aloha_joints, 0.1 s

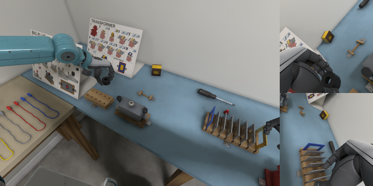R joints 78 94 -83 130 80 -46 9, 380 -337 192, 1 0 -100, 87 50 1, 18, tips 15 24 124, 15 70 125, 7 43 74. L joints 105 65 -113 109 73 -43 29, 506 288 177, 0 1 -100, -92 39 1, 32, tips 15 -23 124, 24 -70 125, 6 -70 125. Torso joints 382. Base. Head 15 48. Camera 120 21 577, 65 17 -74, 26 -97 0
[1.833, 1.132, -1.969, 1.894, 1.265, -0.748, 0.506, 0.33, 0.015, -0.023, 0.124, 0.024, -0.070, 0.125, 0.006, -0.070, 0.125, 1.368, 1.636, -1.441, 2.266, 1.391, -0.800, 0.159, 0.19, 0.015, 0.024, 0.124, 0.015, 0.070, 0.125, 0.007, 0.043, 0.074, 0.382, 0.000, 0.000, 0.000, 0.263, 0.838]

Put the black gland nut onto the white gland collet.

[1.772, 1.060, -1.945, 2.021, 0.991, -0.847, 0.926, 0.17, 0.015, -0.034, 0.122, 0.023, -0.064, 0.124, 0.006, -0.065, 0.124, 1.368, 1.636, -1.441, 2.266, 1.391, -0.800, 0.158, 0.19, 0.015, 0.024, 0.124, 0.015, 0.069, 0.125, 0.007, 0.043, 0.074, 0.382, 0.000, 0.000, 0.000, 0.263, 0.838]
